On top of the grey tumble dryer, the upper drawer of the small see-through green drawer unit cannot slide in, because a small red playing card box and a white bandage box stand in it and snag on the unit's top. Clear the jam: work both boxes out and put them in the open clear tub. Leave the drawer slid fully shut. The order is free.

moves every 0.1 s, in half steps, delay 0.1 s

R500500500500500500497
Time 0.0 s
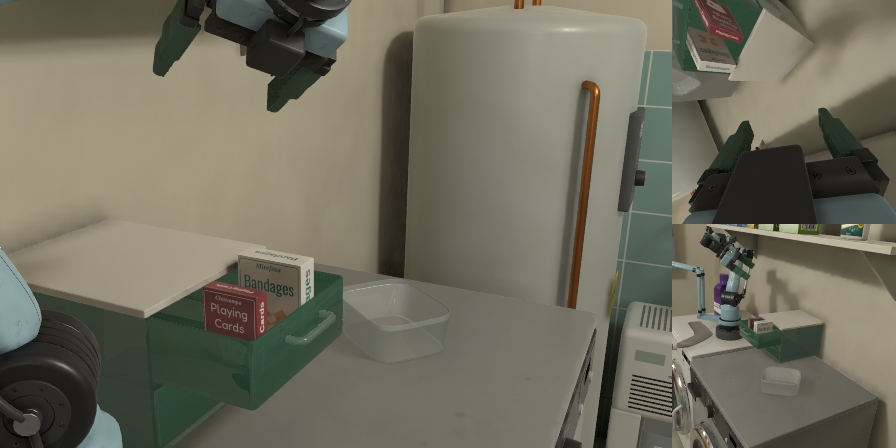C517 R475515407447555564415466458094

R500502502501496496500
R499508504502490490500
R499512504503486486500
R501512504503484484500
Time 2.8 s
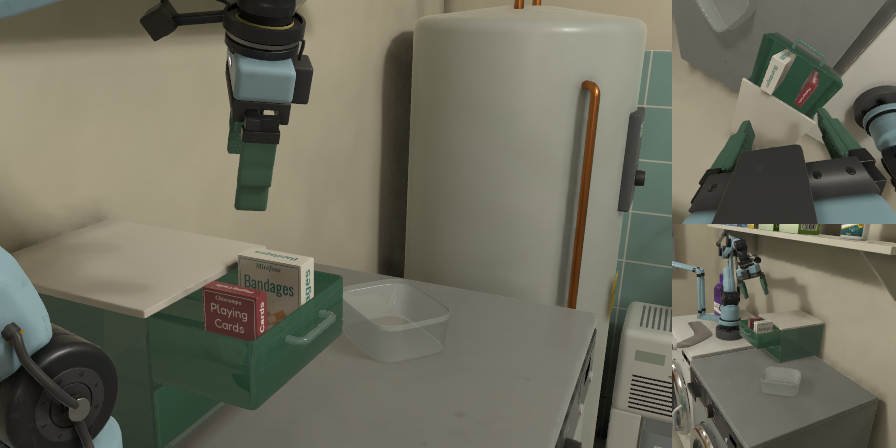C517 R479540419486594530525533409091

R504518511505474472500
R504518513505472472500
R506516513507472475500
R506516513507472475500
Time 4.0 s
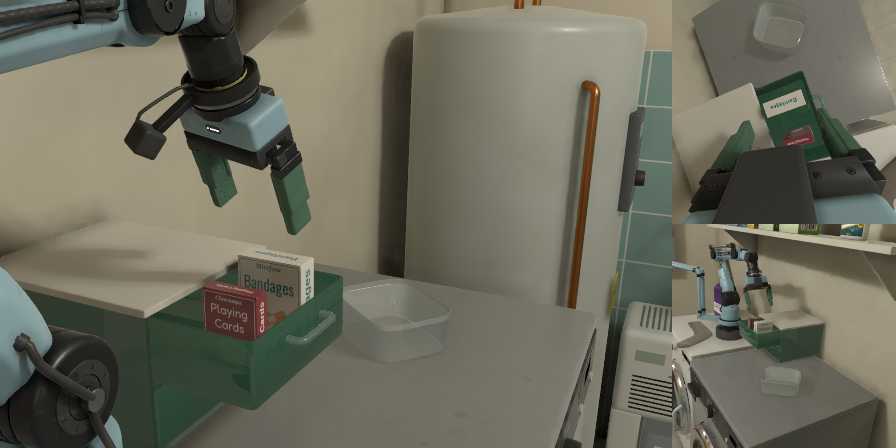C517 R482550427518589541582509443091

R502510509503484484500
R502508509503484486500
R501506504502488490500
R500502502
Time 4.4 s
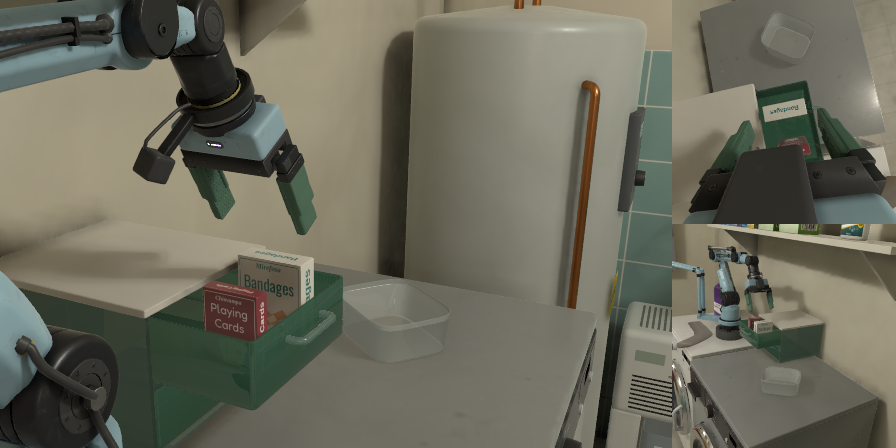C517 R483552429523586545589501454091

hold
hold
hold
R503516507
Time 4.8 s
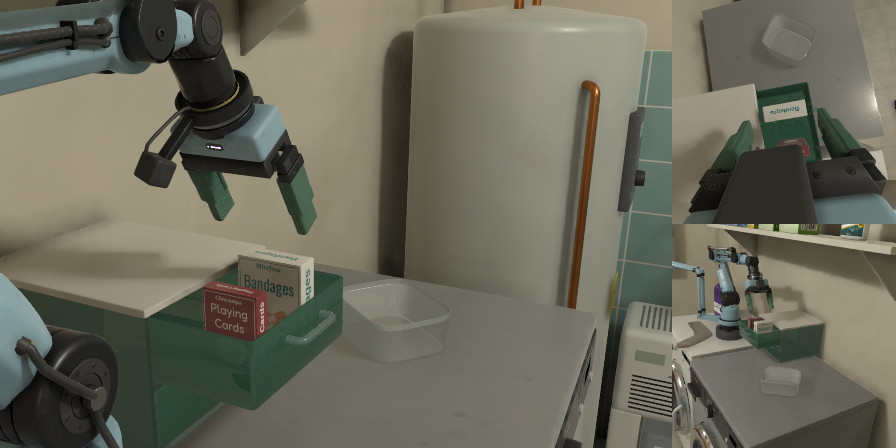C517 R482552429523586546589500455091

R507530516
R510540520
R510540520
R509536518
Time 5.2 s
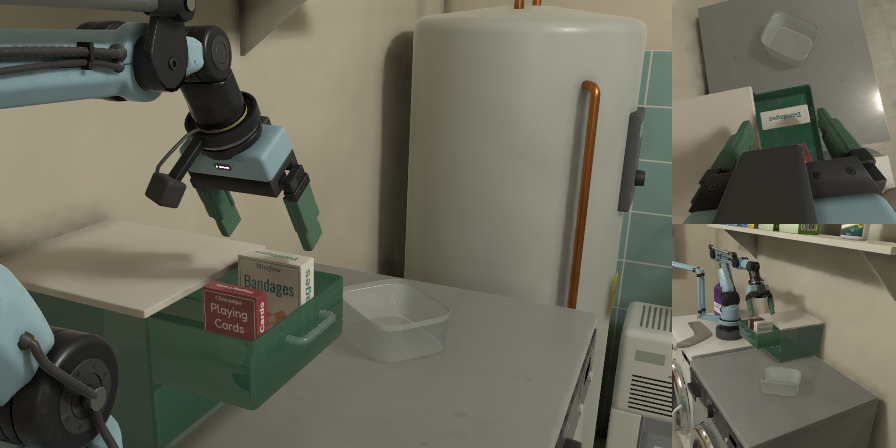C517 R484558432523586546589500455091

R507530516500500500493
R508526514
R506522511
R503512507500500500493
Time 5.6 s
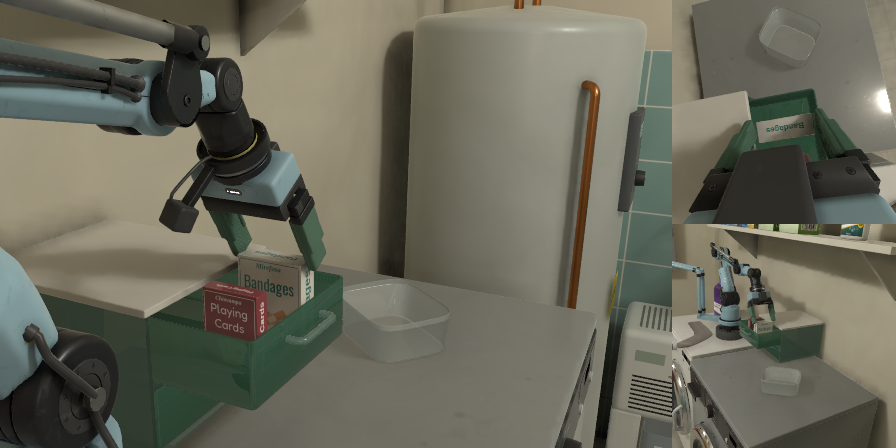C517 R486565435523586546589500455084

R502504502
R500502500500500500493
hold
R500502500
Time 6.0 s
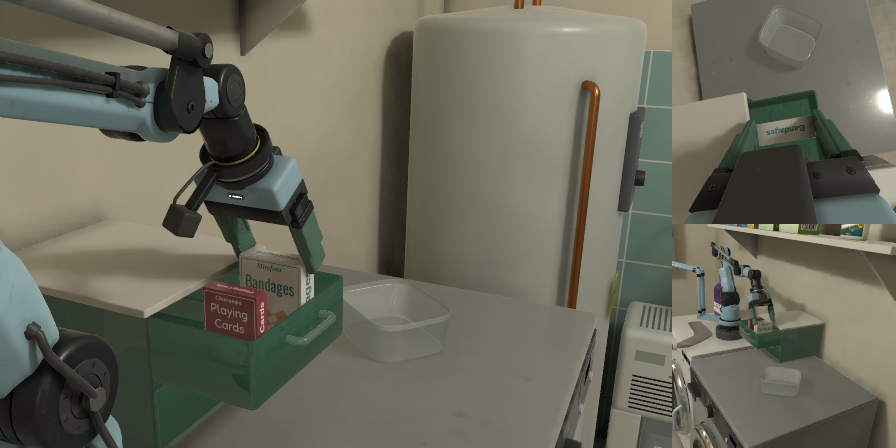C517 R486565436523586546589500455078

hold
R500502500500500500493
hold
hold
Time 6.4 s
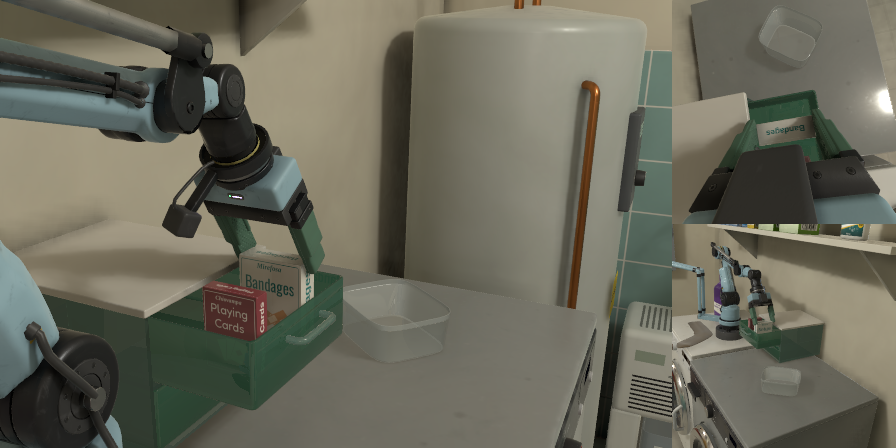C517 R486565436523586546589500455077

R500486500
R500470500
R500452500
R500438500
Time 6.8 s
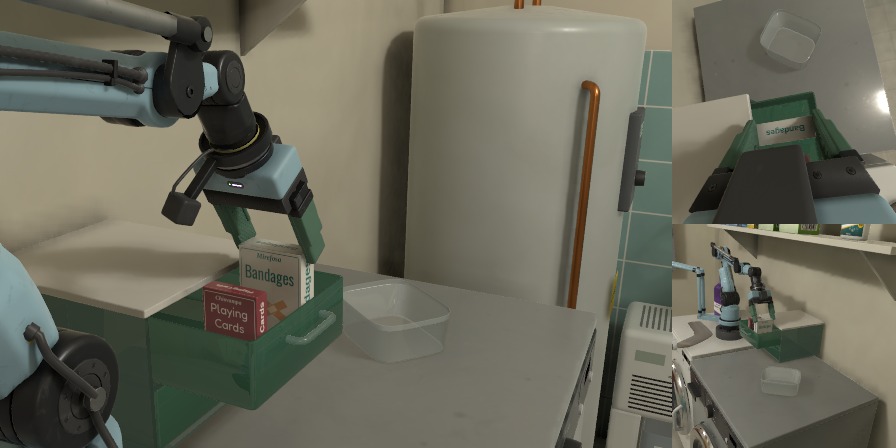C517 R486560436523586546589500455077

R502424502
R505416505
R518424524500508500500
R532440545500514498500
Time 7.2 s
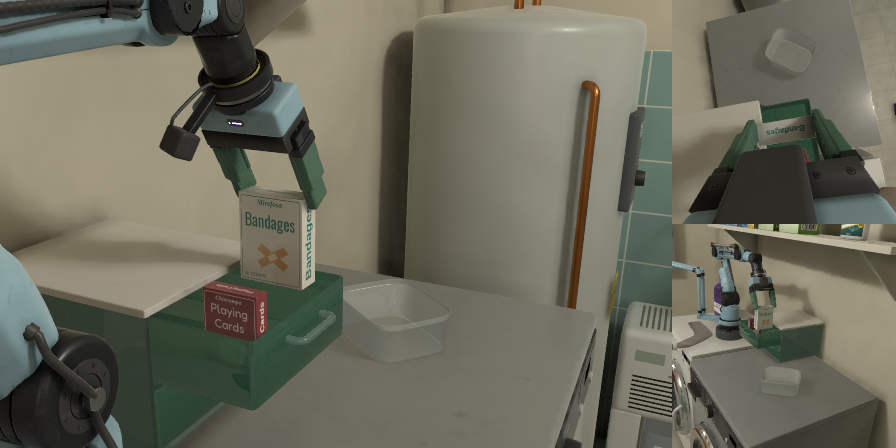C517 R488544437524586545588500453077

R549478566502520498500
R557514578502522500500
R562534583502526500500
R562540583500526500500
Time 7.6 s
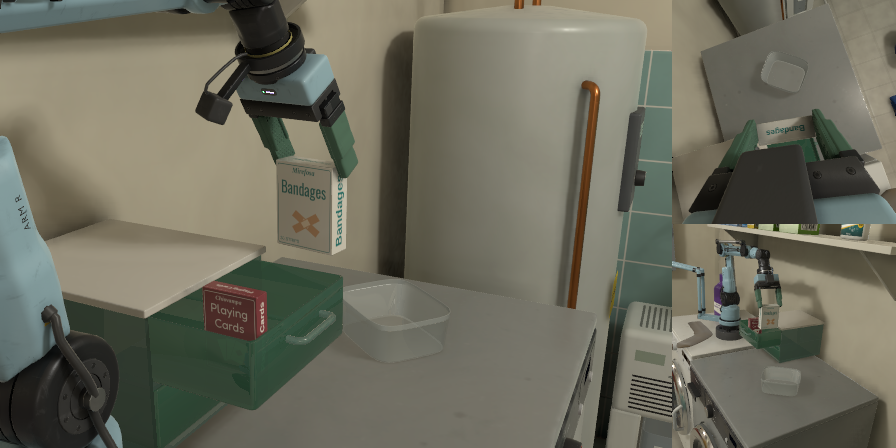C517 R499544453531586541580500440077

R562540583500524498500
R562540583500524498500
R560540580500526500500
R557544578502524500500
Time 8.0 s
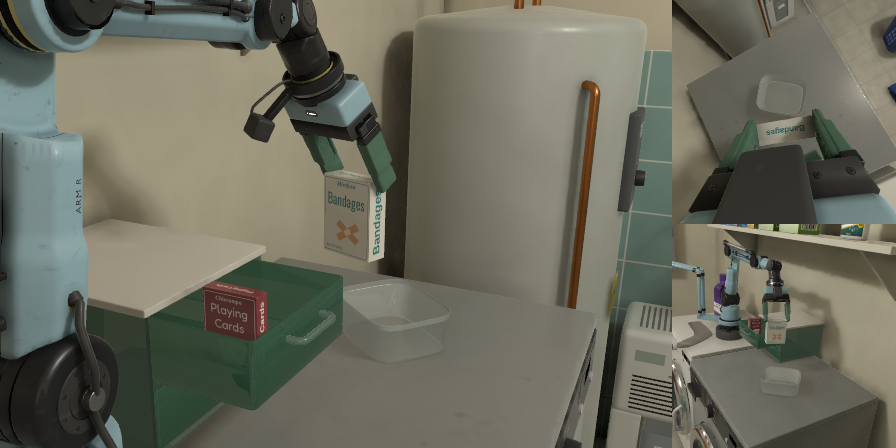C517 R510551468537586535570500428077

R549556564502520498500
R538566550500516498500
R523560531500510500500
R510544514
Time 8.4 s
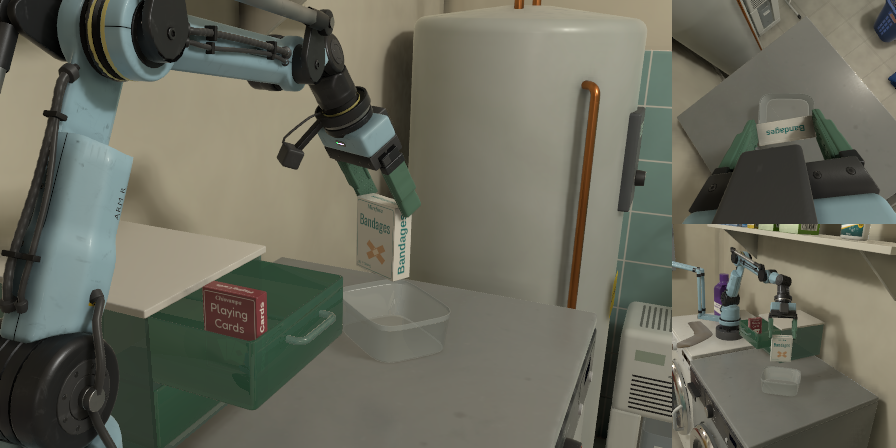C517 R520563480542586530559500419077

R502524502
hold
hold
hold
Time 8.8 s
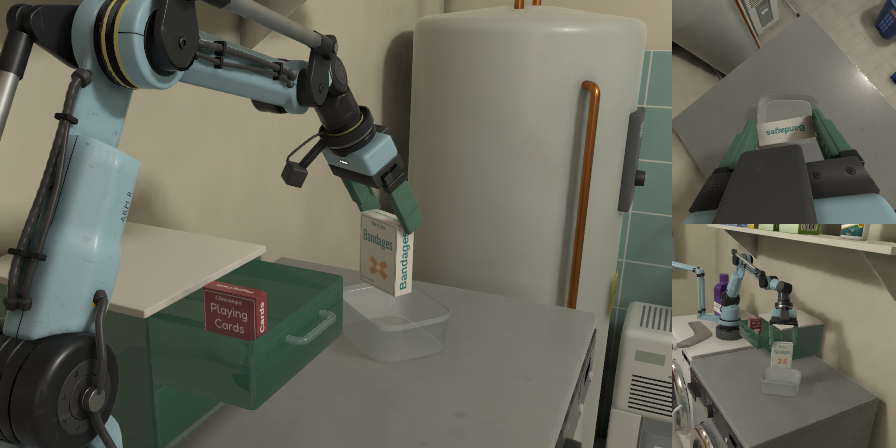C517 R520567481542586530559500419077

R500500500
hold
hold
R498514500
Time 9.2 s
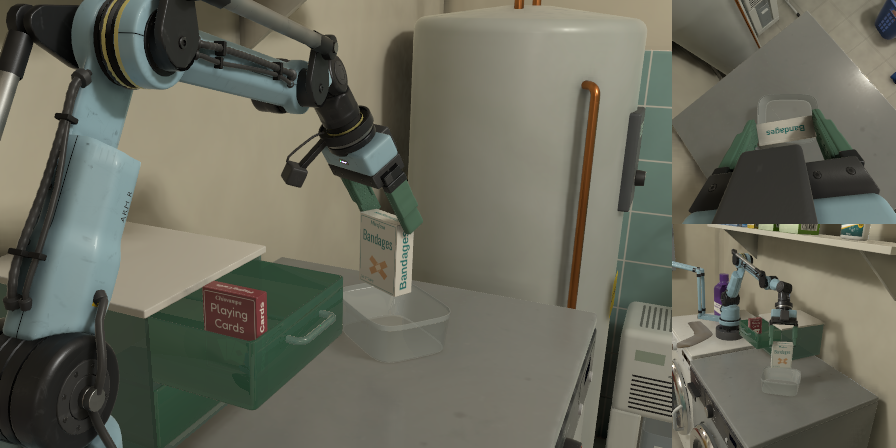C517 R520567481542586530559500419077

R498530502
R498546502
R498554500
R498556500
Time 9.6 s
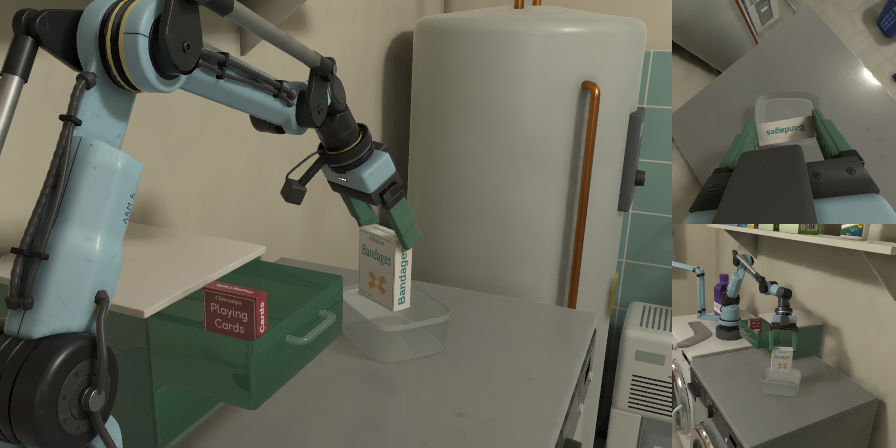C517 R520576481542585530559500419077

R500554500
R500542500
R500528500
R500520500
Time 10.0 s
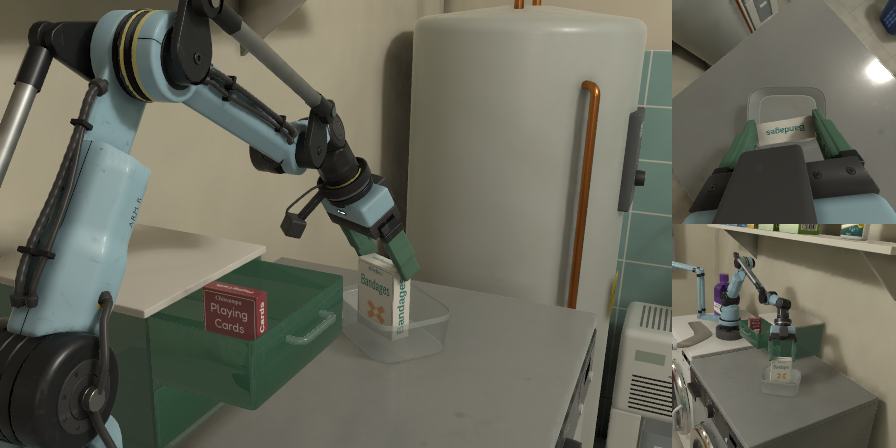C517 R520585481542586530559500419077

R500518500500502500512
hold
R500504500500500500500
R500500500
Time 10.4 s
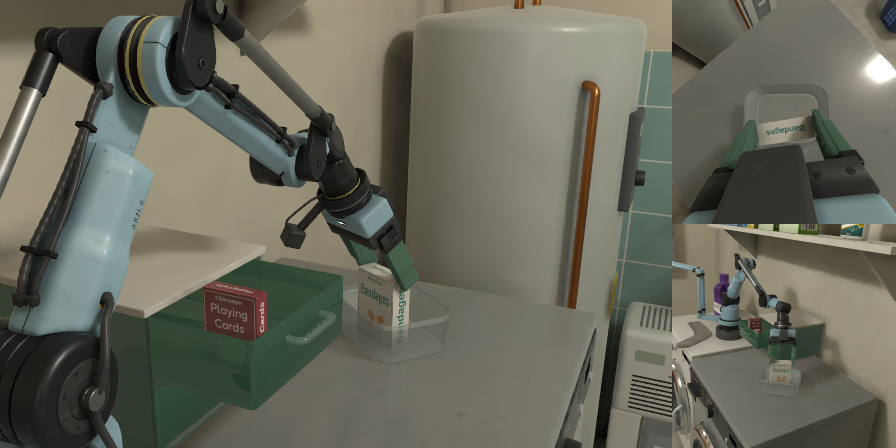C517 R520587481542585530558500419077

hold
hold
hold
hold
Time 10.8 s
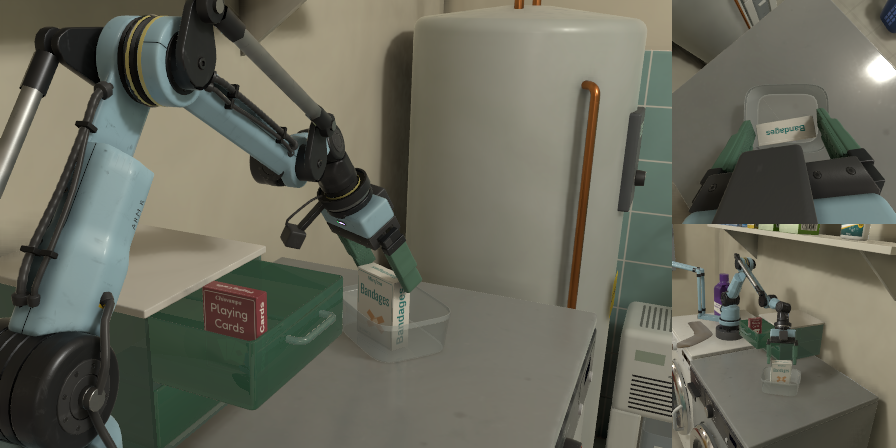C517 R520587481542586530558500419089

R500484500
R500466500
R500444500
R497432495500498500493
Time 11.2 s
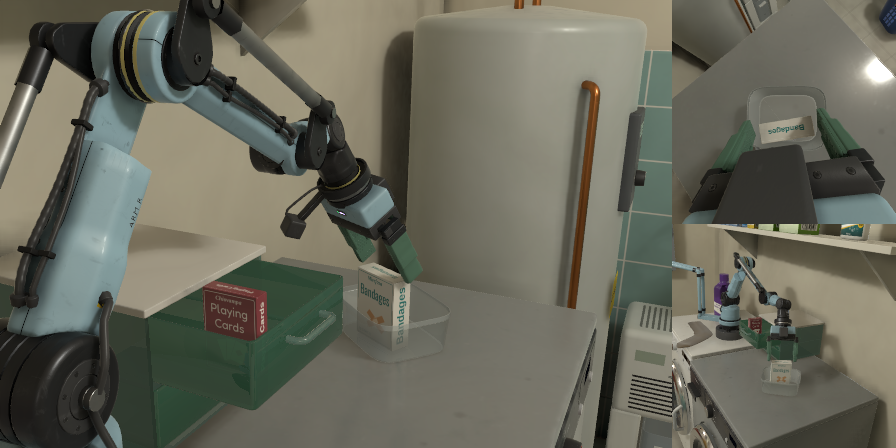C517 R520581481542586530558500419089

R484430475498494502500
R468438451497490504500
R452456428495486503500
R445474414495484503500
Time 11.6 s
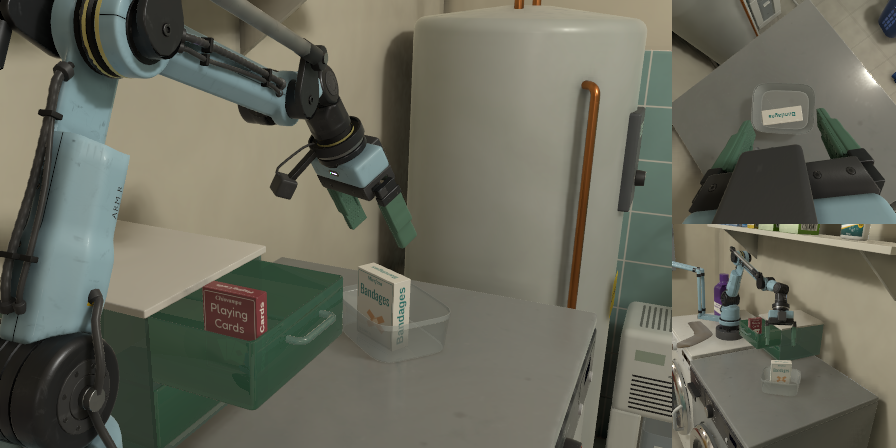C517 R514568472539587531564500423089

R440482407495482505500
R438484405493480505494
R438484405493480505500
R440484405493480505500
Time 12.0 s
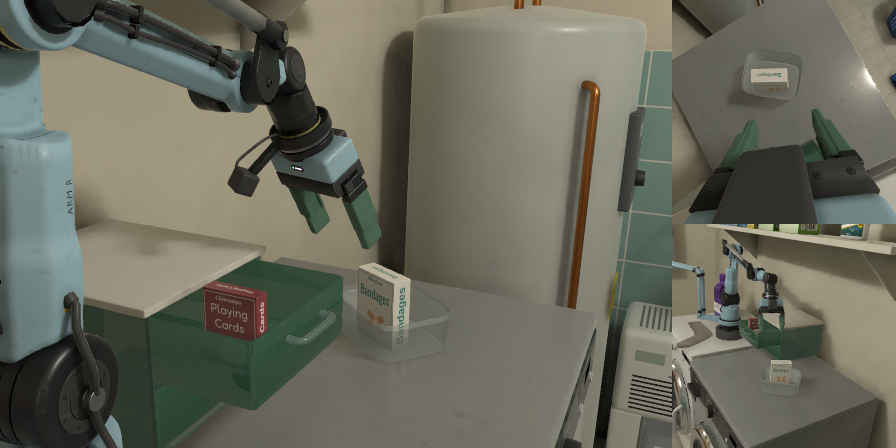C517 R501564453532589533574499432076

R440484405493482505500
R438484405493482505500
R438484407495480505500
R440484407495480505500
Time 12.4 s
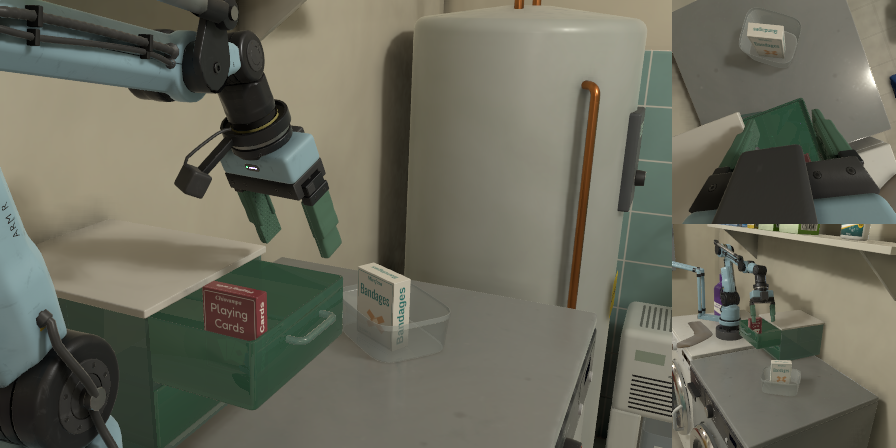C517 R488561433524591534582499443076

R442484410493482505500
R446486417493484505500
R456488433495486505500
R470492454495490503500
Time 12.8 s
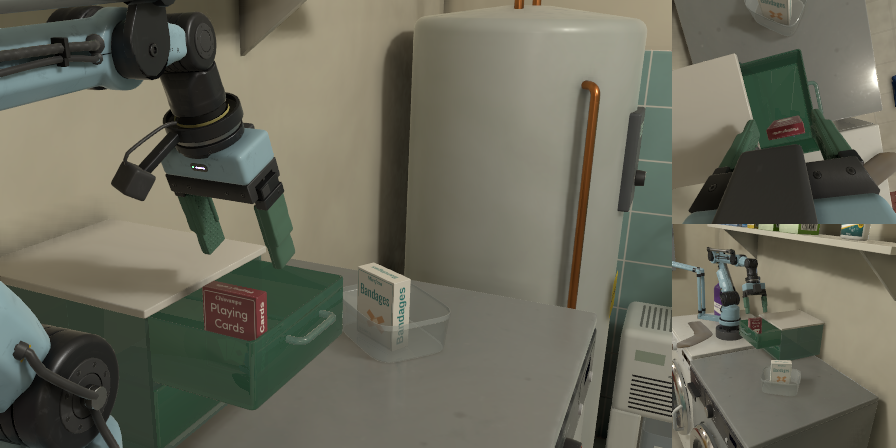C517 R477558416517593533588500453076

R484496477
R496498491
hold
hold
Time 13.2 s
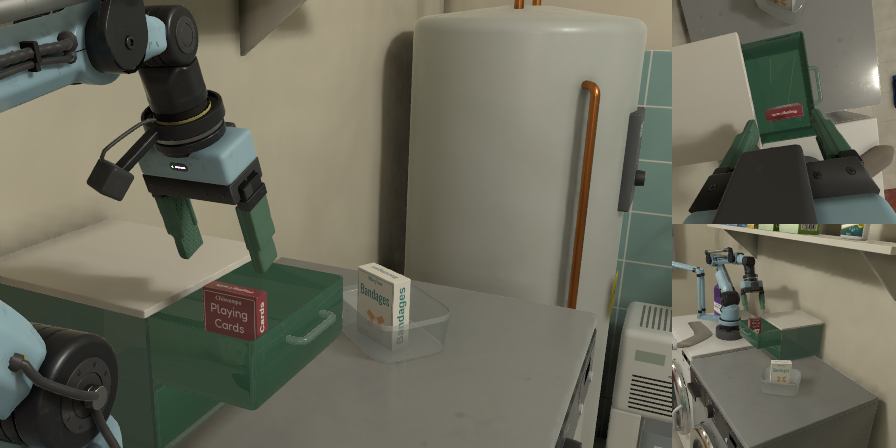C517 R475557413516593532589500455076

hold
R506512511
R512526523
R512536525
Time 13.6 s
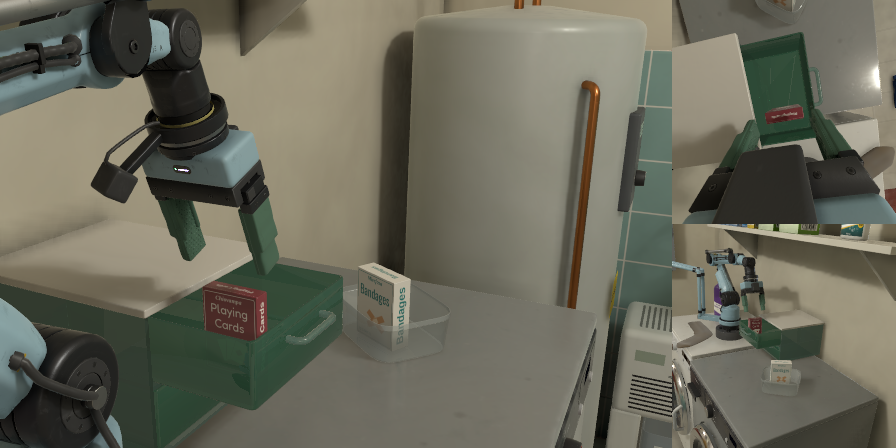C517 R476560415516593532589500455076

R509540518
R506538511
R503534505502498500493
R500530502
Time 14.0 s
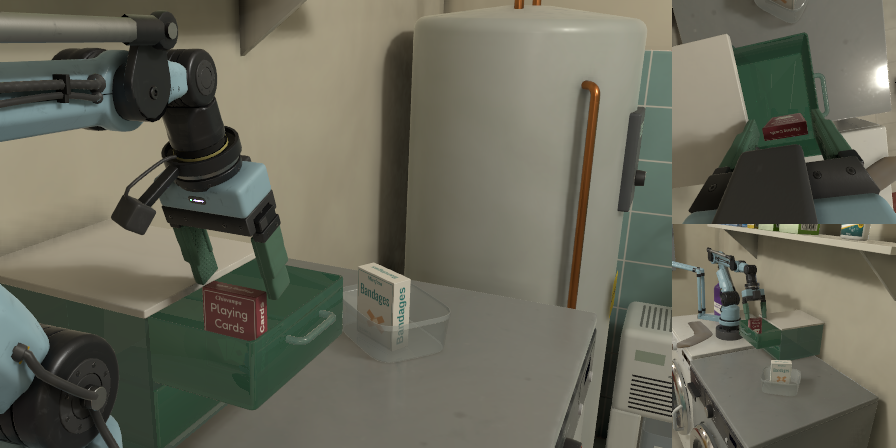C517 R478568418516593532590500456076

R500526500500500500500
R500516500500500500493
hold
R498502500500500500493
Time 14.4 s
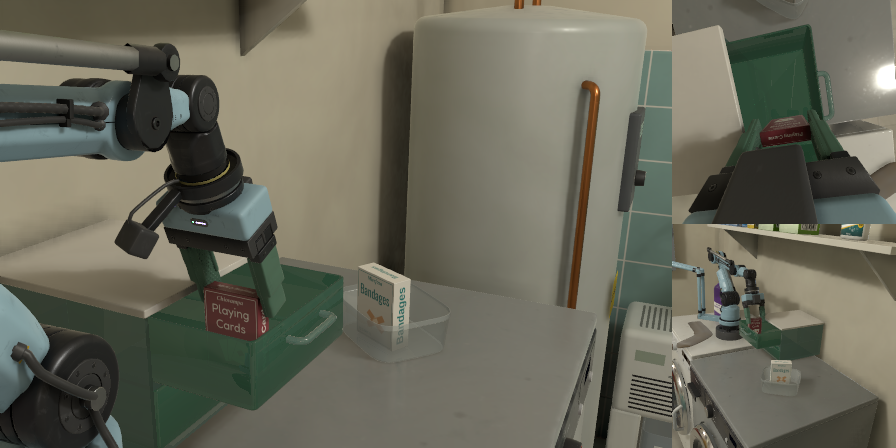C517 R478571418516593533590500456065

hold
R500502500500500500493
hold
hold
